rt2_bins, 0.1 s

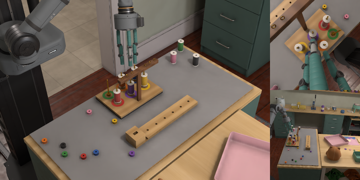R 401 322 153, 37 -27 -89, -7 -96 26, 46. Camera 1376 -485 1136, -56 48 -67, 66 75 -2

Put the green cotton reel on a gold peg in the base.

0 127 146 125 129 128 142 163
